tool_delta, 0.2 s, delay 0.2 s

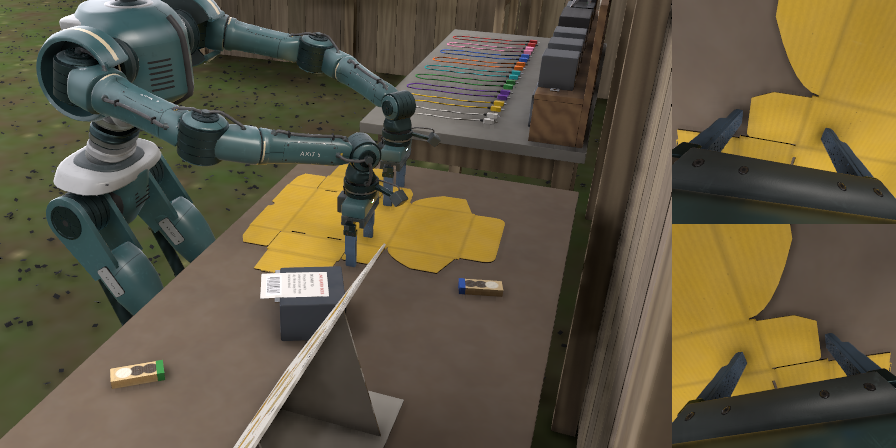R 56 734 1284, 1 100 2, -32 3 -95, 110. L 145 733 1546, 0 100 -3, -32 -3 -95, 110. Base. Camera 747, 0 47 88, 100 -1 0

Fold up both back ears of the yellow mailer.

R502488499499501500500 L500513499501499501500 B500500500
